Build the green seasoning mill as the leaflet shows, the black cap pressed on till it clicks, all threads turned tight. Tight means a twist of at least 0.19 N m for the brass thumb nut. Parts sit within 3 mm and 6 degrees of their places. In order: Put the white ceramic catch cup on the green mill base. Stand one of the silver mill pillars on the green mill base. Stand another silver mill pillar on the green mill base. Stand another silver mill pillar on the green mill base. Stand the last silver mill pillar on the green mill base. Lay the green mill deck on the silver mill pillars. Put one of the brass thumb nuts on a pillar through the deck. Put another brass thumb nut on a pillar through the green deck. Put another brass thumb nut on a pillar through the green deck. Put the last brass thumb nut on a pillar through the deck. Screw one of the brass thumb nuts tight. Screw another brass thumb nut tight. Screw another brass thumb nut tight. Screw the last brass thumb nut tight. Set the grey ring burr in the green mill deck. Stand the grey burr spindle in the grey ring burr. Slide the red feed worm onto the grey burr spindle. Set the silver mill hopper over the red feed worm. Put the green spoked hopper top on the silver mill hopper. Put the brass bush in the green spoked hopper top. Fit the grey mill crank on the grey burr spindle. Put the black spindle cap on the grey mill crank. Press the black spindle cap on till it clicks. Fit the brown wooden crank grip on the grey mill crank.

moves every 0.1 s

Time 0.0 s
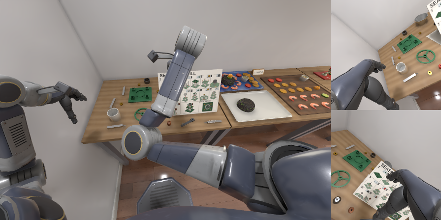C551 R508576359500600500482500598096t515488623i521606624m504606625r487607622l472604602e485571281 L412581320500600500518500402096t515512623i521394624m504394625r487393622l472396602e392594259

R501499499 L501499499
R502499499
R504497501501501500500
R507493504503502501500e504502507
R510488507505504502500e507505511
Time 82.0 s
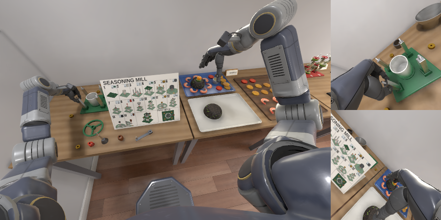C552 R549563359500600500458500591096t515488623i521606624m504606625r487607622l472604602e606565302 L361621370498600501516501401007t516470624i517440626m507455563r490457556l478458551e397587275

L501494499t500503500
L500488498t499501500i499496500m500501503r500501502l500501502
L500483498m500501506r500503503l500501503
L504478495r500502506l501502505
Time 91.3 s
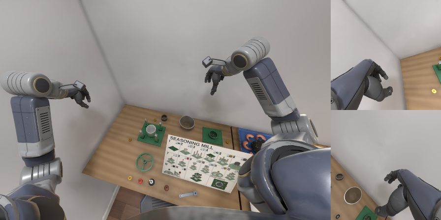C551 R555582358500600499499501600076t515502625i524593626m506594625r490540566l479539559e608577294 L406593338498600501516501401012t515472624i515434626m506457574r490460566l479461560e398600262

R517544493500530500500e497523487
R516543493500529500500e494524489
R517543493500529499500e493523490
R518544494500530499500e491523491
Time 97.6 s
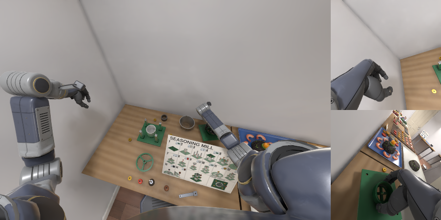C552 R583674346500600500594501465058t515511625i524583625m507584626r490540558l479540553e581613283 L406593338498600501516501401012t515472624i515434626m506457574r490460566l479461560e398600262

R468461500500470500500e507501490
R468461501500470500500r500501499l500501498e508499494
R468461501501470500500e509496498
R468460500501470500500e511493501
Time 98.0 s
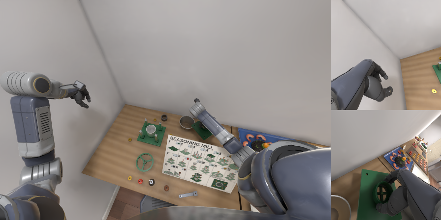C552 R569659347500600500599500510058t515511625i524583625m507584626r490541557l478541551e585613278 L406593338498600501516501401012t515472624i515434626m506457574r490460566l479461560e398600262

R467463499500471500500r499501499e510492504
R466467500500471501500e509492507
R464474501500471501500e507492509
R462482500501471501500e505492511
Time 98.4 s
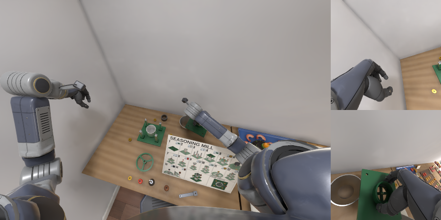C552 R556648347499600500588501548058t515511625i524583625m507584626r490542556l478541551e588610281 L406593338498600501516501401012t515472624i515434626m506457574r490460566l479461560e398600262

R458489500501471500500e502492512
R455493500500471500500e499493514
R454495500500471501500e497493515
R454496500501471501500e497493516
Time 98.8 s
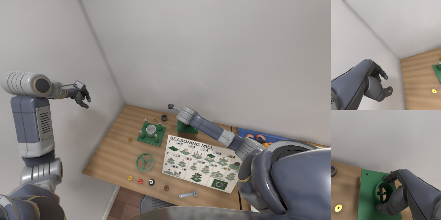C552 R537646347500600499559501581058t515511625i524583625m507584626r490542556l478541551e588607286 L406593338498600501516501401012t515472624i515434626m506457574r490460566l479461560e399600262

R453496500501470501500e496491518
R454495500500470501500e494490519
R455496501500471501500e493490519
R456497501501472501500e492490519
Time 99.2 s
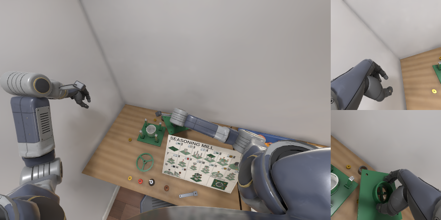C552 R516646348499600499517501598058t515511625i524583625m507584626r490542556l478541551e586604294 L406593338498600501516501401012t515472624i515434626m506457574r490460566l479461560e399600262

R456500500501472501500e491490519
R456502500500471501500e490489520
R456503501500471501500e488488520
R456503501501471501500e485487521
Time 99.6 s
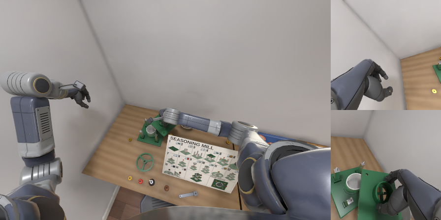C552 R494649348500600499468501595058t515511625i524583625m507584626r490542556l478541551e581599302 L406593338498600501516501401012t515472624i515434626m506457574r490460566l479461560e399600262

R457505501501471501500e483487521
R458506500500472501500e480486521
R463505501500476501500e480487518
R471506501500481502500e482490514
